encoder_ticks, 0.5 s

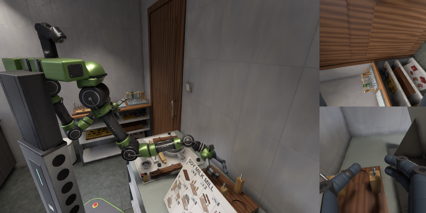R joints 59 18 85 -42 -40 147, 268 -854 206, -57 -74 -37, -79 61 0, 42, tips 0 -30 145, 12 29 146, -12 29 146. L joints -18 5 127 -2 -101 -2, 598 57 281, 90 -28 -33, -30 14 -94, 126, tips 0 103 127, 12 -102 129, -12 -102 129. Torso joints 648. Base. Camera -405 -867 805, 82 45 -36, 48 -88 -1
2717,2258,3018,1570,1592,3722,42,0,-30,145,12,29,146,-12,29,146,1845,2110,3488,2029,898,2028,126,0,103,127,12,-102,129,-12,-102,129,648,0,0,2048

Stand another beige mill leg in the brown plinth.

2624,2192,3089,1547,1530,3495,38,0,-29,145,12,28,146,-12,28,146,1845,2110,3488,2029,898,2028,126,0,103,127,12,-102,129,-12,-102,129,648,0,0,2048
